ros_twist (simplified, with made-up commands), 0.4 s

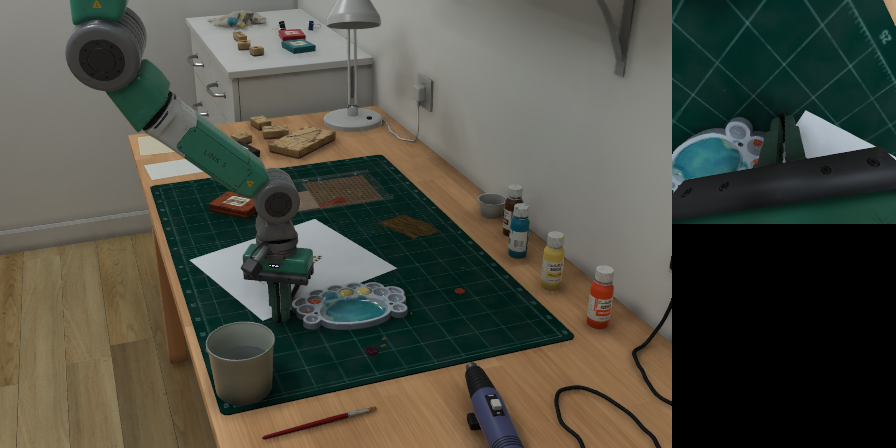R 204 56 17, 0 0 -100, -86 51 0, 5. Camera -75 -1116 775, 28 85 -44, 95 -32 -2

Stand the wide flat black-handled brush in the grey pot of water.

twist: {linear: {x: -0.006, y: -0.008, z: 0.026}, angular: {x: -0.02, y: -0.01, z: 0.02}}
gripper: {position: 0.000}
